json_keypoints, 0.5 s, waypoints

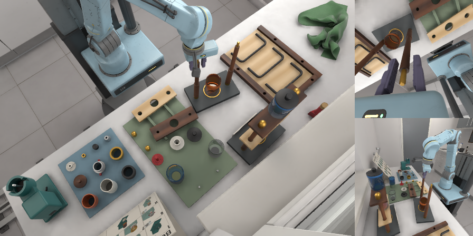R 480 159 282, 8 -7 -99, -36 -93 4, 31. Base. Camera 853 -145 1055, -31 18 -93, 61 79 -5
{"arm": {"points": [469.8, 168.0, 400.8, 489.1, 182.7, 280.5, 470.6, 135.4, 282.5]}, "base": [0.0, 0.0, 0.000]}

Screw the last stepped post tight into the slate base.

{"arm": {"points": [480.0, 160.8, 399.2, 488.7, 185.0, 279.3, 472.3, 136.9, 279.2]}}
